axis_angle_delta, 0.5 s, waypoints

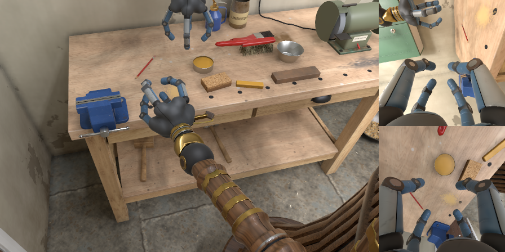R 714 -339 337, -2 1 -100, -47 88 2, 110, tips 0 -70 179, 59 0 179, 0 59 179, -59 0 179. L 625 -3 361, 82 -57 -4, -36 -45 -82, 50, tips 0 35 179, 35 0 178, 0 -35 178, -35 0 179. Camera 208 533 969, 32 -58 -75, -86 -51 2

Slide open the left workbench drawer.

right position: 3.4 1.1 -1.5; rotation: -0.07 -0.12 0.99 10.1; gripper: 6.2; thumb: 0.0 2.5 -0.1; index: -2.5 0.0 -0.1; middle: 0.0 -2.5 -0.1; ring: 2.5 0.0 -0.1
left position: -7.0 -7.6 -2.2; rotation: -0.72 -0.44 -0.54 17.2; index: 0.0 0.0 0.0; middle: 0.0 0.0 0.0; ring: 0.0 0.0 0.0
